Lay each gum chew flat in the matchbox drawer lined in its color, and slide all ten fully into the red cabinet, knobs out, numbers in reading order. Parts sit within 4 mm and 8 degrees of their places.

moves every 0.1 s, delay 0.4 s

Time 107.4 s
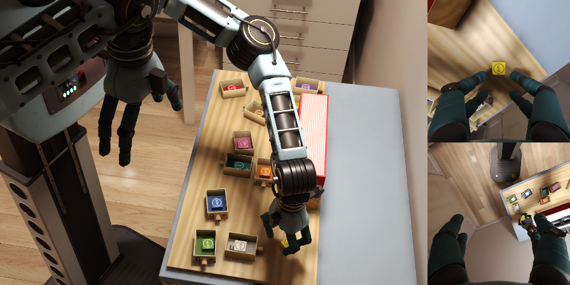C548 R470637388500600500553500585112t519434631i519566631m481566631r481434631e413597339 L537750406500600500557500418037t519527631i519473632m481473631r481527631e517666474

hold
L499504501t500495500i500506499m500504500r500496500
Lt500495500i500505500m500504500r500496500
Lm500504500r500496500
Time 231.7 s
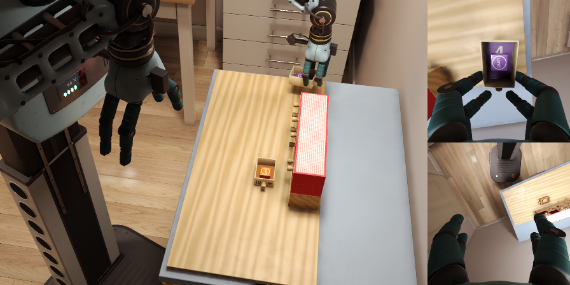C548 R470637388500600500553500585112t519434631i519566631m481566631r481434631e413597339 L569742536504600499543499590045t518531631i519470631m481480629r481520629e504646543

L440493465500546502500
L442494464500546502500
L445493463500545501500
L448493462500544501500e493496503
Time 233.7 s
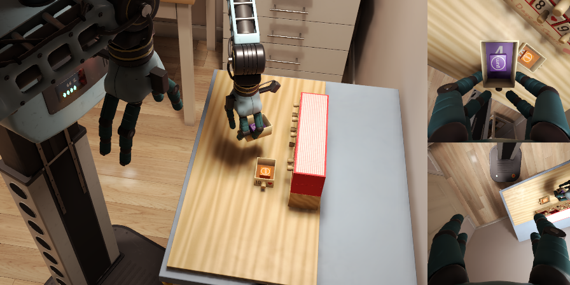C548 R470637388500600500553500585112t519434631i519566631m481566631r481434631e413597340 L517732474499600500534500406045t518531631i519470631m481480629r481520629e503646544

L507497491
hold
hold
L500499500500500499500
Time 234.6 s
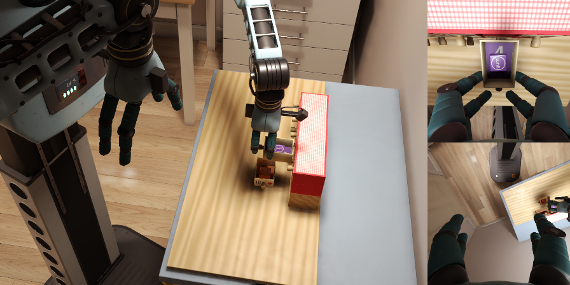C548 R470637388500600500553500585112t519434631i519566631m481566631r481434631e413597340 L527730460499600500483500401045t518531631i519470631m481480629r481520629e511655532

L509500499
L514499497
L517499496
L519499496
L519499496e506500491
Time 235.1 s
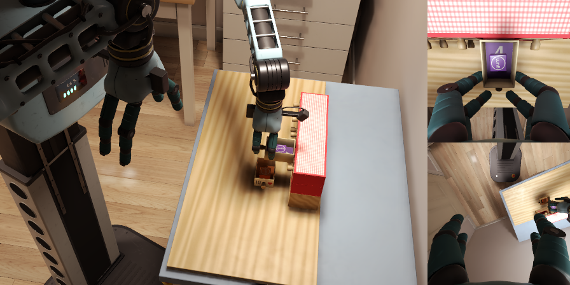C548 R470637388500600500553500585112t519434631i519566631m481566631r481434631e413597340 L529730460501600500482500402045t518531631i519470631m481480629r481520629e511655532

L517499497
L513499497t500496499i500507499
L508500499t500499500i500502500
Lt500501500i500499500m500499500r500501500
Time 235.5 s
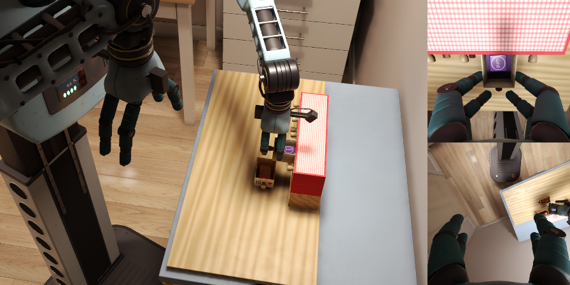C548 R470637388500600500553500585112t519434631i519566631m481566631r481434631e413597340 L534730459501600500482500402045t518531631i519470631m481480629r481520629e513656530

Lt500503500i500497500m500497500r500503500
L499499500t500505500i500495500m500494500r500506500
Lt500508500i500492500m500486501r500514501
Lt500504500i500496500m500487501r500513501
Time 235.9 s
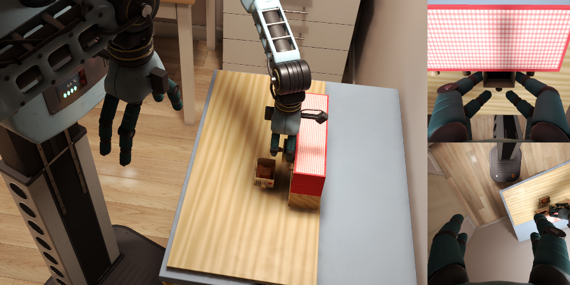C548 R470637388500600500553500585112t519434631i519566631m481566631r481434631e413597340 L539730458501600500482500402046t518531631i519469631m481480629r481520629e514656528

Lt500501500m500490501r500510501
L497499500m500494501r500506501
L488500502500500497500
L479500505500500495500t500499500
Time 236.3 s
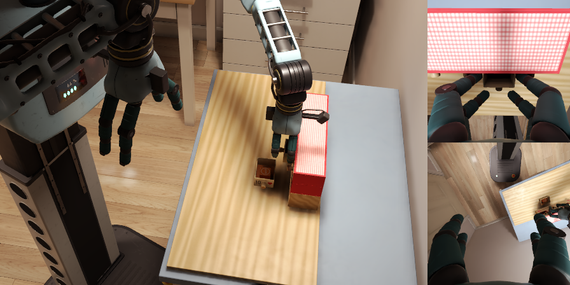C548 R470637388500600500553500585112t519434631i519566631m481566631r481434631e413597340 L539730458501600500482500402056t518536631i519465631m481474629r481526630e514656528

L477501505499500494500
L481501505498500494500
L484502508498500494500
L485503513499500494500
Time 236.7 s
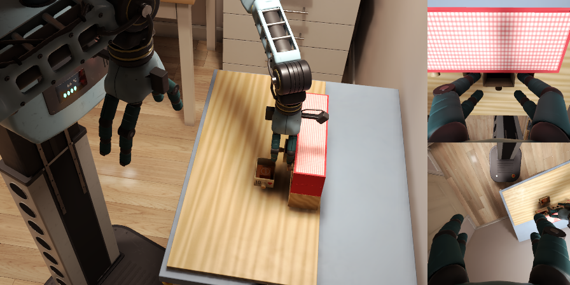C548 R470637388500600500553500585112t519434631i519566631m481566631r481434631e413597340 L538730459503600500482501402059t518538631i519463631m481464631r481536631e513655530

L487505520499499493500
L491506525499499493500
L498504522498500493500
L504503516
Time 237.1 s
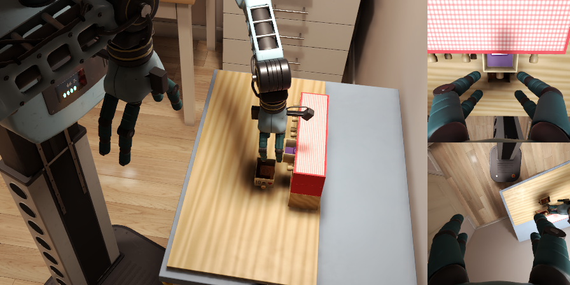C548 R470637388500600500553500585112t519434631i519566631m481566631r481434631e413597340 L533731460509600499482500402058t518537631i519463631m481463631r481537631e511654532

L511501507499500497500
L516500501
L520500497
L520499496
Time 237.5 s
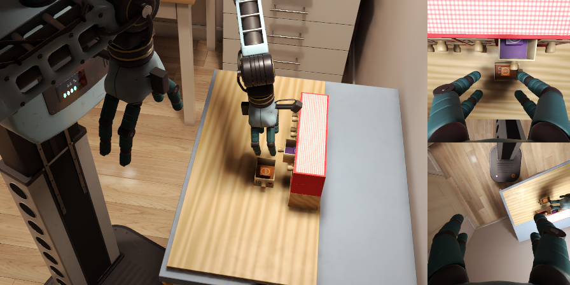C548 R470637388500600500553500585112t519434631i519566631m481566631r481434631e413597340 L530733467517599498483500401058t518537631i519463631m481463631r481537631e508651539

L514499497
hold
hold
hold
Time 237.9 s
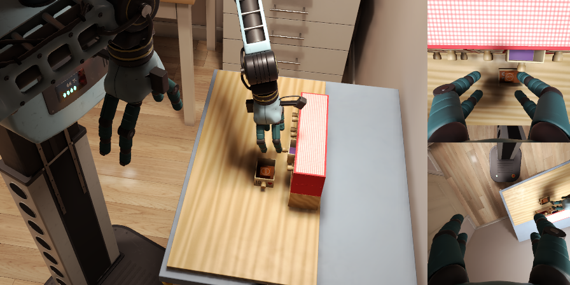C548 R470637388500600500553500585112t519434631i519566631m481566631r481434631e413597340 L535733469519598497483500401058t518537631i519463631m481463631r481537631e507650539

hold
hold
L498500500500497500500
L496501499500493500500t501506500i500494500m500494500r500506500
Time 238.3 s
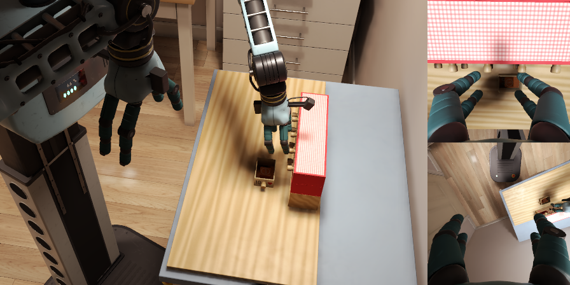C548 R470637388500600500553500585112t519434631i519566631m481566631r481434631e413597340 L538733468519598497483500401059t518537631i519463631m481463631r481537631e508651538

L490502498500482501500t501513500i500489500m500489500r500511500
L485504496500471502500t501514500
L480506494500460503500t500512500m500493500r500507500
L477507493500454503500t500504500
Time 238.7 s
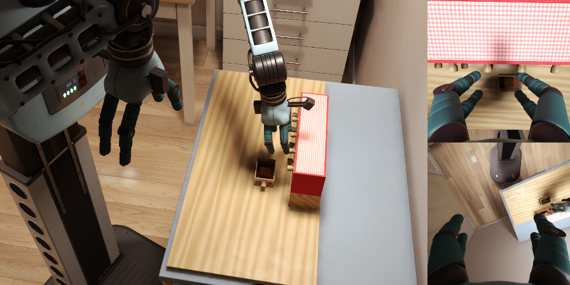C548 R470637388500600500553500585112t519434631i519566631m481566631r481434631e413597340 L538733468519598497485500401060t518538631i519462631m481462631r481538631e508651538

L477507493500451503500t500498500
L477507494499449503500t500496500
L478508495499449503500e504512488
L479508496498449502500
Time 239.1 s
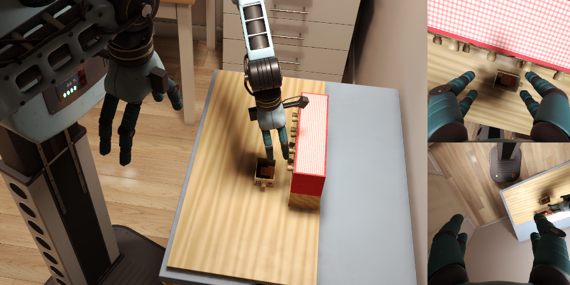C548 R470637388500600500553500585112t519434631i519566631m481566631r481434631e413597340 L533735467516599504523500403084t519552631i519452631m481453631r481547631e509655535

L481508496498449502500
L481507497498449502500
L482507498497449502500
L482507499497449501500
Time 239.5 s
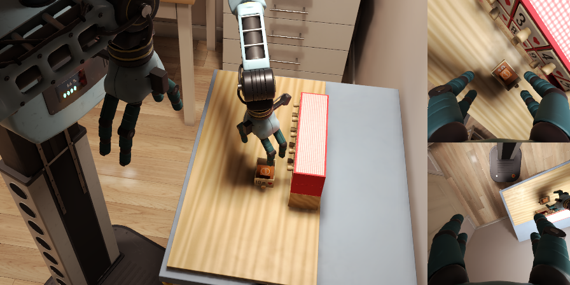C548 R470637388500600500553500585112t519434631i519566631m481566631r481434631e413597340 L527737465510599509567500425081t519549631i519452631m481452631r481548631e510659532

L482508499497449500500
L483508499497449500500
L490507496497449500500
L499507493497448500500
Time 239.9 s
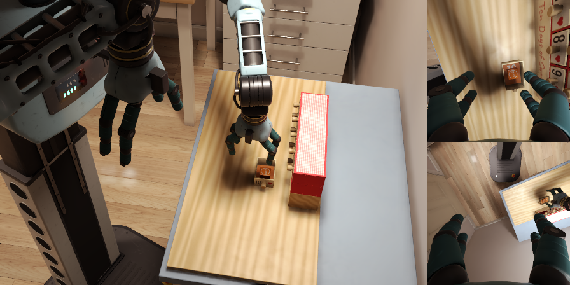C548 R470637388500600500553500585112t519434631i519566631m481566631r481434631e413597340 L521740464503599510596500474080t519549631i519452631m481452631r481548631e510661530

L510507492497448499500
L519508493497449498500
L525508495497449497500
L527508497498450497500
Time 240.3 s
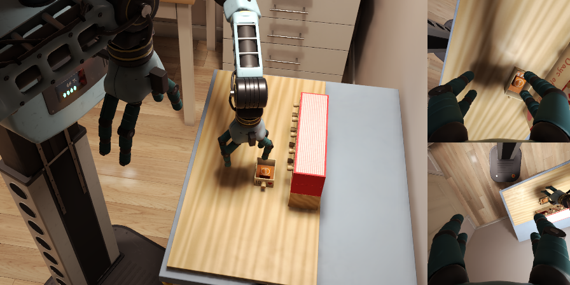C548 R470637388500600500553500585112t519434631i519566631m481566631r481434631e413597340 L516742463498600507595500530080t519549631i519452631m481452631r481548631e508664531

L526507498498452497500e501504496
L523506499499457497500
L516504500499468498500
L509502500499479498500
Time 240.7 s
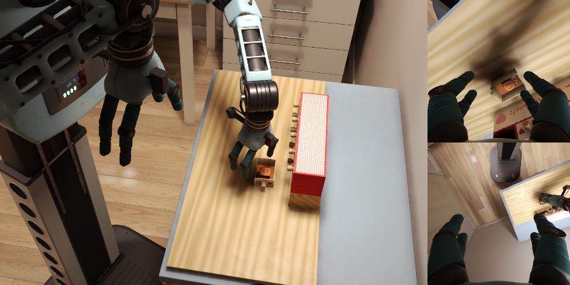C548 R470637388500600500553500585112t519434631i519566631m481566631r481434631e413597340 L522745461497600502563500578080t519549631i519452631m481452631r481548631e507666531

hold
L501500500
L500499500500499500500
hold
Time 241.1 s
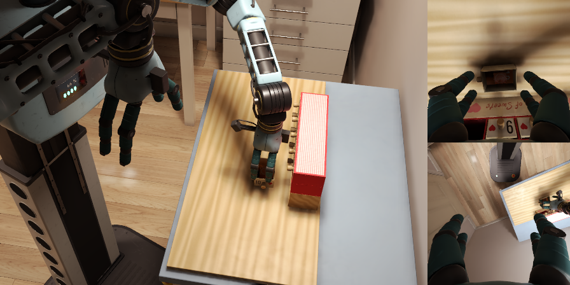C548 R470637388500600500553500585112t519434631i519566631m481566631r481434631e413597340 L530747460499600500522500597080t519549631i519452631m481452631r481548631e507668529

hold
hold
L498505500
L498510500
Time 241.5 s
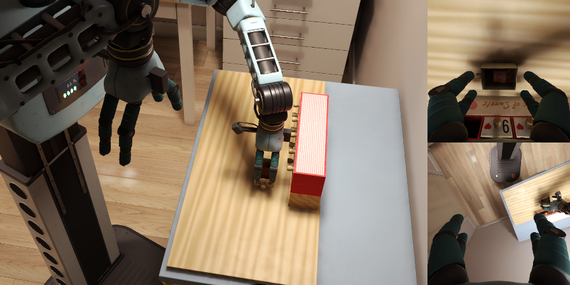C548 R470637388500600500553500585112t519434631i519566631m481566631r481434631e413597340 L531747460499600500516501599080t519549631i519452631m481452631r481548631e507668529

L498515501
L498516501
L498515501
L498512500
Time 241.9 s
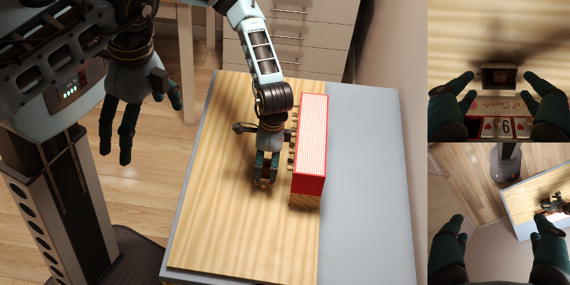C548 R470637388500600500553500585112t519434631i519566631m481566631r481434631e413597340 L531748460499600500516501599080t519549631i519452631m481452631r481548631e507668529

L499507500500500499500
hold
hold
Lt500494500i500505500m500505500r500495500
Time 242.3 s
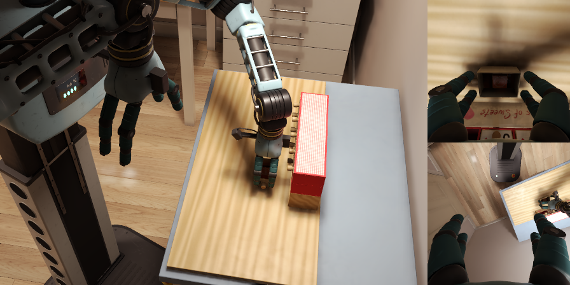C548 R470637388500600500553500585112t519434631i519566631m481566631r481434631e413597340 L530753461499600500516501599080t519549631i519452631m481452631r481548631e507670528

Lt500489500
Lt500495500i500505500
Lt500495500i500505500m500505500r500495500
Lt499500500i500505500m500505500r500495500
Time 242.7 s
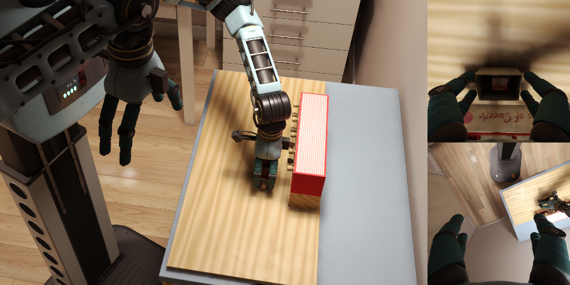C548 R470637388500600500553500585112t519434631i519566631m481566631r481434631e413597340 L530755461500600500516500599079t519547631i519452631m481453631r481547631e506671528

Li500501500m500505500r500495500
Lt500497500i500505500
Lt500493500i500509500m500508500r500492500
hold
L499497500
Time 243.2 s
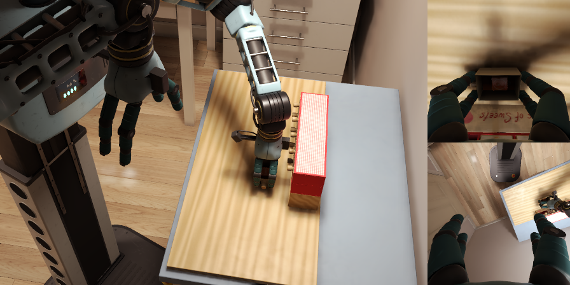C548 R470637388500600500553500585112t519434631i519566631m481566631r481434631e413597340 L530755461500600500516500599068t519541631i519457631m481458631r481542631e506671528

L498494500
L494492501
L490492503
L485497505
L484501505
L486505504
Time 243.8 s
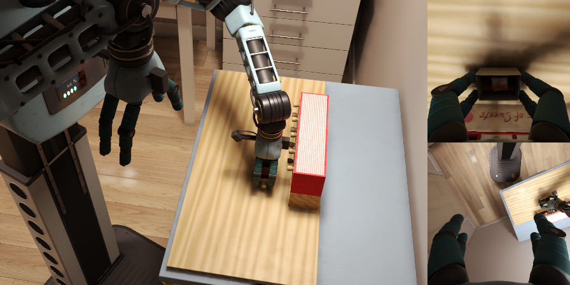C548 R470637388500600500553500585112t519434631i519566631m481566631r481434631e413597340 L530754461500600500516500599065t518540631i519458631m481459631r481540631e507671528

L492506502
L496505501
hold
hold
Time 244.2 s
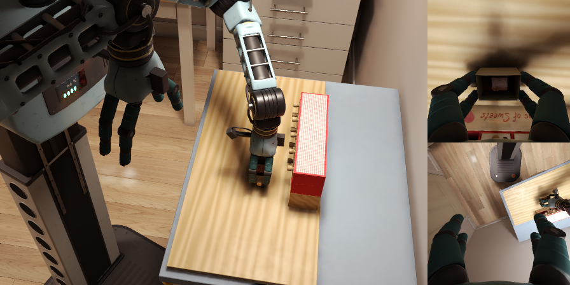C548 R470637388500600500553500585112t519434631i519566631m481566631r481434631e413597340 L527753462500600500516500599065t518540631i519458631m481459631r481540631e506669530

hold
hold
Lt500498500i500504500m500504500r500496500
Lt500499500i500501500m500501500r500501500
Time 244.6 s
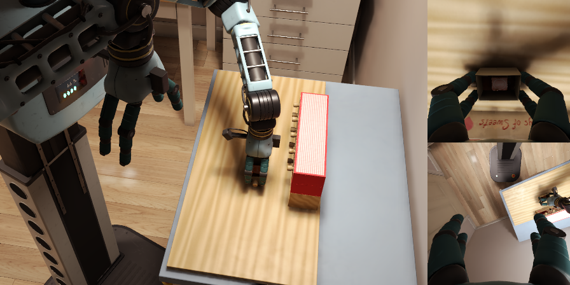C548 R470637388500600500553500585112t519434631i519566631m481566631r481434631e413597340 L525755462500600500516500599065t518540631i519458631m481459631r481540631e505670530

Lt500502500i500498500m500498500r500502500
Lt500504500i500496500m500496500r500504500
Lt500508500i500493500m500493500r500507500
Lr500506500
Lt500504500i500497500m500497500
hold
L499496500
L499491500
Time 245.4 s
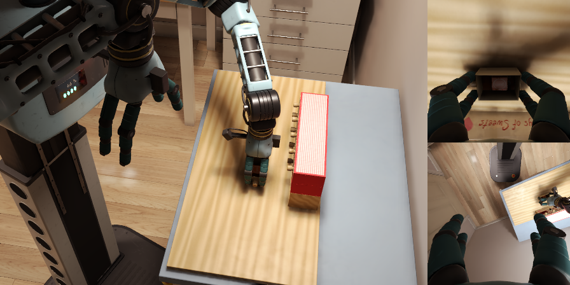C548 R470637388500600500553500585112t519434631i519566631m481566631r481434631e413597340 L525755462500600500516500599073t518544631i519455631m481455631r481544631e505670530

L499484500
L499477500500501500500
L497476499500505501500t500490500i500510500m500510500r500490500
L495481497501513502500t500498500i500505500m500504500r500496500
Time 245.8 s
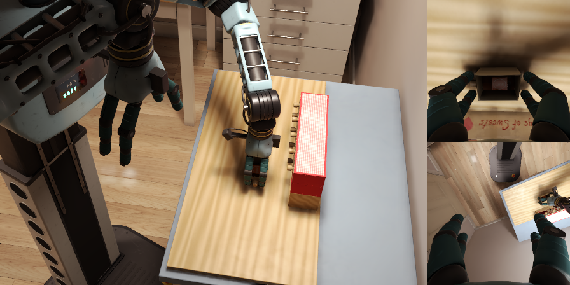C548 R470637388500600500553500585112t519434631i519566631m481566631r481434631e413597340 L525754462500600500516500599080t518548631i519452631m481452631r481548631e505670530

L491489494501524503500t500498500
L487496491502535504500t500496500i500505500m500504500r500496500
L487499487502544504500t500496500
L490500484503548504500
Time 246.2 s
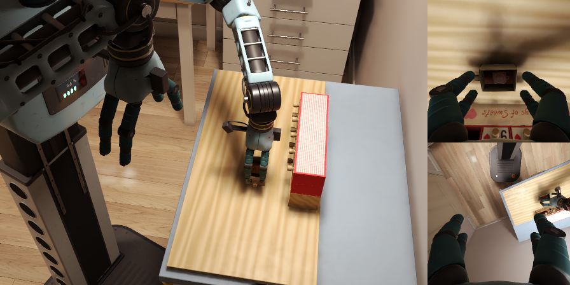C548 R470637388500600500553500585112t519434631i519566631m481566631r481434631e413597340 L525748462499600500519500598072t518544632i519455631m481456631r481545632e506667532

L496500483504550504500
L500500484505550503500t500495499i500507499m500507499r500493499
L503500486505551503500t500499500i500503500m500502500r500498500
L504500488505551502500t500495499i500508499m500508499r500492499e511501476
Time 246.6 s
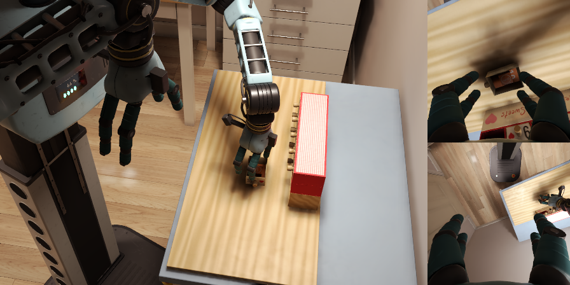C548 R470637388500600500553500585112t519434631i519566631m481566631r481434631e413597340 L521746459496600502555500584064t518540632i519460631m481460631r481541632e507668530

L504500491505549501500t500501500i500497500m500498500r500502500
L503500493505546501500r500502500
L502500495504538500500
L501500497503526500500
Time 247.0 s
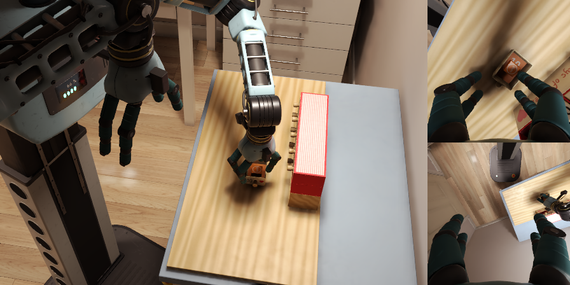C548 R470637388500600500553500585112t519434631i519566631m481566631r481434631e413597340 L521746454495599510591500541057t518538631i519465631m481464631r481537631e510671522

L500500498502515499500i500499500
L500499499
hold
hold
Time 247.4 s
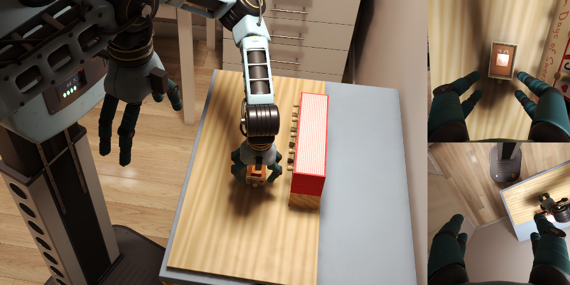C548 R470637388500600500553500585112t519434631i519566631m481566631r481434631e413597340 L523747452501599517600501493060t518538631i519462631m481463631r481537631e513670516

hold
hold
L499506500500499500500
L500512500
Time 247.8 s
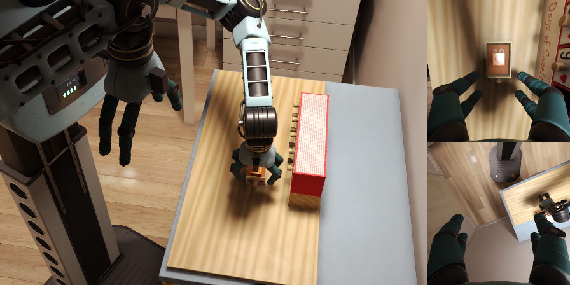C548 R470637388500600500553500585112t519434631i519566631m481566631r481434631e413597340 L523747452503598518599500484060t518538631i519462631m481462631r481538631e513671515

L500518500500498500500
L500520500
L499518500
L499514501t500494500i500505500m500505500r500495500
L499508501t500490500
L499504501t500495500i500505500m500505500r500495500
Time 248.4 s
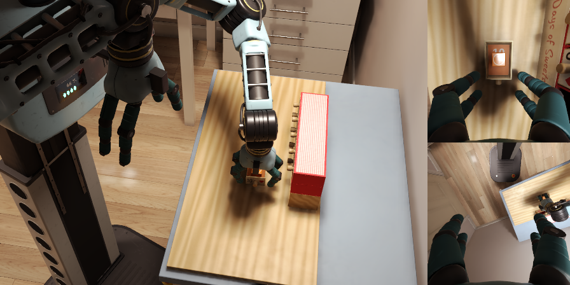C548 R470637388500600500553500585112t519434631i519566631m481566631r481434631e413597340 L523750452502598518599500485060t518538631i519462631m481462631r481538631e513672514

Lt500495500i500505500m500505500r500495500
Lt500497500i500505500m500505500r500495500
Lt500499500i500501500m500501500r500499500
Lt500496499i500506499m500505499r500495499
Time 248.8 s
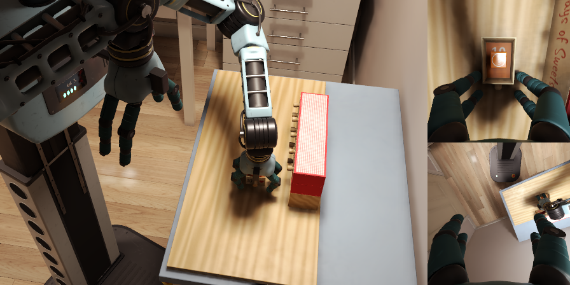C548 R470637388500600500553500585112t519434631i519566631m481566631r481434631e413597340 L524755452502598518599500486053t518534631i519465631m481465631r481535631e512674513

Lt500495499i500509499m500507499r500493499
L499499500
L499494500t500493499i500510499m500506499r500494499
L499487500m500504499r500496499
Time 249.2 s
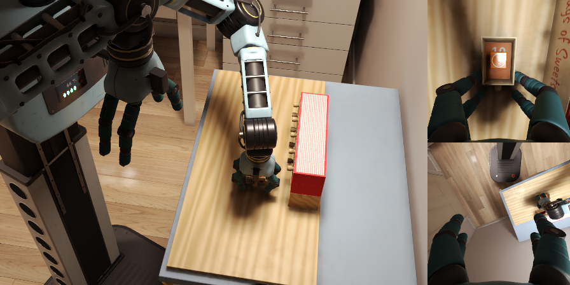C548 R470637388500600500553500585112t519434631i519566631m481566631r481434631e413597340 L523755452502598518599500486047t518531631i519467631m481469631r481530631e512674513

L499477500500501500500
L499470500500502500500
L498471499500507500500
L497477497500513500500t500495499m500499500r500501500
